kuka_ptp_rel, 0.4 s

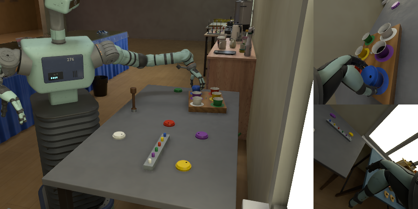R joints 56 72 -22 115 107 -91 43, 511 -236 214, 0 0 -100, 82 57 0, 81, tips 13 -10 103, 18 89 104, 3 90 105. L joints -36 55 65 69 113 -82 -19, 129 774 74, 0 0 -100, -93 -35 0, 56, tips 10 -6 104, 20 -74 106, 5 -74 105. Torso joints 186. Base. Camera 1475 -204 575, -83 43 -35, 46 89 0

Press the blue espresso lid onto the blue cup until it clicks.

R: PTP_REL {A1 -0.05, A2 -0.01, A3 0.01, A4 -0.01, A5 -0.02, A6 0.03, A7 -0.04}
L: PTP_REL {A1 -2.15, A2 1.24, A3 1.63, A4 1.15, A5 1.68, A6 -1.25, A7 2.18}
L: GRIP(80.6)
L: SET_thumb({thumb_x 2.2, thumb_y 15.4, thumb_z 0.1})
L: SET_index({index_x 0.1, index_y -12.4, index_z -1.0})
L: SET_middle({middle_x 0.0, middle_y -12.5, middle_z 0.0})
